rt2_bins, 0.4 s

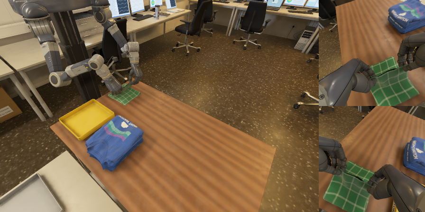R 491 -57 885, -36 30 -88, 93 1 -37, 0, tips 15 38 124, 21 54 125, 5 51 126, -12 47 121, -28 49 109. L 489 59 885, -34 -37 -87, -93 -1 37, 0, tips 15 -43 123, 22 -55 125, 4 -54 125, -13 -49 122, -28 -52 109. Base. Camera 1228 -529 1514, -46 57 -68, 77 64 1

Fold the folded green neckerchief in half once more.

0 132 128 124 128 132 128 255 128 128 128 128 127 128 128 128 128 128 128 128 128 128 128 132 128 124 128 132 128 255 128 128 128 128 128 128 128 128 128 128 128 128 128 128 128 128 128 128
